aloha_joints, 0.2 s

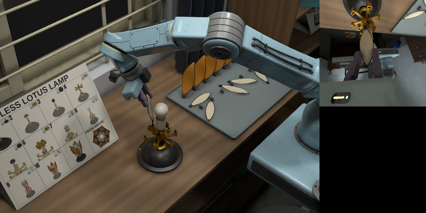R joints -49 56 -30 69 -15 110 136, 511 314 252, -41 -26 -88, 47 -88 5, 27. Torso joints 531. Base. Camera -202 1042 1139, 50 -55 -67, -73 -69 2
[-0.860, 0.972, -0.526, 1.198, -0.263, 1.926, 2.381, 0.37, 0.531, 0.000, 0.000, 0.000]

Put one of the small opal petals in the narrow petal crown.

[-0.860, 0.969, -0.525, 1.214, -0.243, 1.902, 2.384, 0.01, 0.531, 0.000, 0.000, 0.000]
